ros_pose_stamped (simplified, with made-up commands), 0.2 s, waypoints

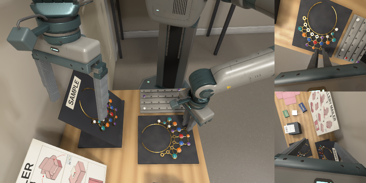R 809 -30 352, 25 0 -97, 0 -100 0, 128. L 585 233 36, 0 0 -100, -63 -78 0, 17. Base. Camera 961 211 697, -55 -28 -79, -40 91 -5
right_pose: {position: {x: 0.8086, y: -0.0303, z: 0.3519}, orientation: {x: 0.992, y: 0.001, z: 0.124, w: 0.001}}
right_gripper: {position: 0.1280}
left_pose: {position: {x: 0.5851, y: 0.2330, z: 0.0356}, orientation: {x: -0.942, y: 0.335, z: -0.002, w: 0.000}}
left_gripper: {position: 0.0173}
base: {forward: 0.0000, left: 0.0000, turn_left: 0.000}

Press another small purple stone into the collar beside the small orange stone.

left_pose: {position: {x: 0.5301, y: 0.2085, z: 0.0388}, orientation: {x: -0.947, y: 0.323, z: 0.001, w: 0.000}}
base: {forward: -0.0001, left: -0.0002, turn_left: 0.000}
